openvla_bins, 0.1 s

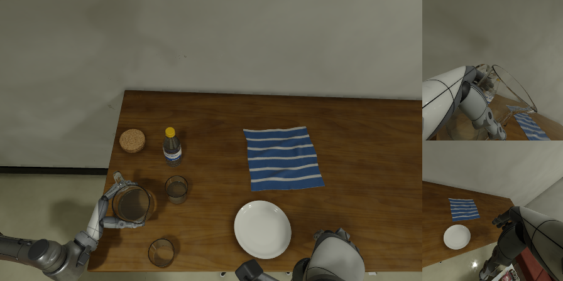R 152 207 448, -6 53 85, 70 -58 41, 104, tips 9 -10 133, 25 112 135, 7 113 135, -11 113 131. L -220 183 805, 87 -16 46, 28 94 -21, 97, tips 9 11 132, 23 -101 135, 6 -103 136, -11 -107 132. Camera 977, 6 -52 -85

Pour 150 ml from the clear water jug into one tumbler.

128 128 128 128 128 128 255 128 128 128 128 128 128 128 128 128 128 128 128 132 132 128 140 123 135 201 128 128 128 128 128 128 128 128 128 128 128 128
